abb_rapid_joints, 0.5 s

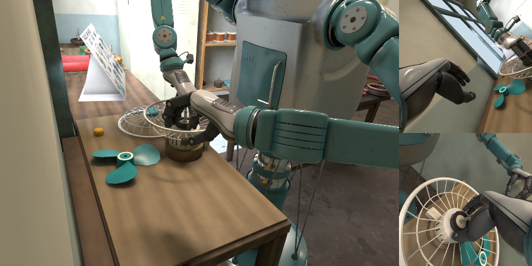R joints 131 7 -146 114 31 9 66, 376 -1 118, 1 0 -100, -9 100 0, 62, tips 15 8 124, 21 85 126, 4 86 126. L joints 24 63 -21 109 -48 36 111, 490 213 206, 35 -60 -72, -36 62 -70, 28, tips 15 -25 125, 21 -68 125, 4 -69 125. Torso joints 279. Base. Camera 684 630 440, -44 -77 -46, -89 46 6
T_ROB_R: MoveAbsJ [130.6,7.3,-146.1,114.4,31.3,9.4,66.4], vmax, fine, tool0;
T_ROB_R: g_MoveTo 62.0;
T_ROB_R: Set_thumb [14.9,8.4,124.0];
T_ROB_R: Set_index [21.3,85.2,125.6];
T_ROB_R: Set_middle [3.6,85.5,125.7];
T_ROB_L: MoveAbsJ [24.0,63.3,-21.5,109.2,-47.7,35.8,110.7], vmax, fine, tool0;
T_ROB_L: g_MoveTo 28.2;
T_ROB_L: Set_thumb [15.2,-25.2,124.6];
T_ROB_L: Set_index [21.1,-68.4,125.1];
T_ROB_L: Set_middle [4.1,-68.5,125.0];
Set_torso [278.5];
Set_base [0.0,0.0,0.0];

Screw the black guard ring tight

T_ROB_R: MoveAbsJ [118.6,3.2,-135.1,89.1,-15.1,54.7,67.2], vmax, fine, tool0;
T_ROB_R: g_MoveTo 62.6;
T_ROB_R: Set_thumb [14.9,8.3,124.0];
T_ROB_R: Set_index [21.3,85.4,125.7];
T_ROB_R: Set_middle [3.6,86.1,125.7];
T_ROB_L: MoveAbsJ [23.9,63.3,-21.4,109.2,-47.7,35.8,110.7], vmax, fine, tool0;
T_ROB_L: g_MoveTo 28.4;
T_ROB_L: Set_thumb [15.4,-25.4,124.6];
T_ROB_L: Set_index [21.1,-68.2,125.1];
T_ROB_L: Set_middle [4.2,-68.3,125.0];
Set_base [-0.1,-0.2,0.0];
